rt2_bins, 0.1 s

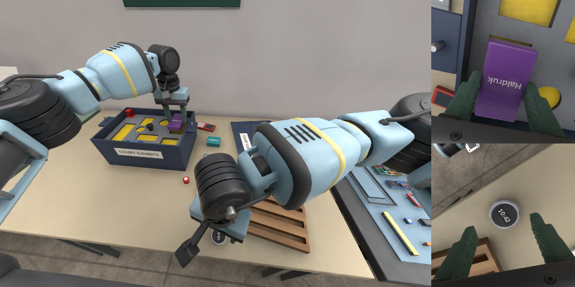R 313 10 909, 0 -1 -100, 31 95 -1, 62. L 660 205 989, 0 0 -100, 1 100 0, 49. Base. Head 6 43. Camera 201 8 1303, 73 7 -68, 10 -100 0

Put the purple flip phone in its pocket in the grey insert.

0 128 128 128 128 128 128 111 129 128 126 128 128 128 163 128 128 128 128 128
